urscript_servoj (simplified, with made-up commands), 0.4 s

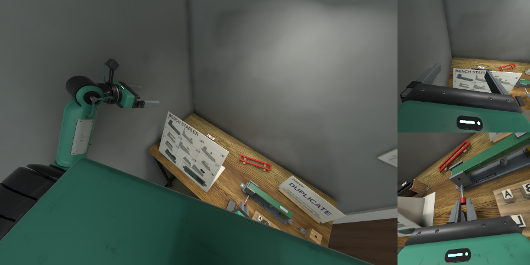R joints -1 40 -76 116 -48 -74 -57, 313 -148 65, 80 -3 -59, -31 -87 -38, 14. L joints 1 42 25 137 -119 83 -4, 492 376 474, 77 -29 -57, -41 -91 -9, 110. Torso joints 893. Base. Camera 123 25 836, 57 19 -80, 32 -95 0
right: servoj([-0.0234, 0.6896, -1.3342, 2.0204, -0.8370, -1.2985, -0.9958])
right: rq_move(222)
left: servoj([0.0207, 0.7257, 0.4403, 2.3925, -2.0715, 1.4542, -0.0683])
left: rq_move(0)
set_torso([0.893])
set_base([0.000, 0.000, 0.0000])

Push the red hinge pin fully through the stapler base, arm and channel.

right: servoj([-0.0207, 0.6230, -1.3209, 1.9586, -0.8997, -1.3761, -1.0128])
right: rq_move(255)
set_base([0.000, 0.000, 0.0005])
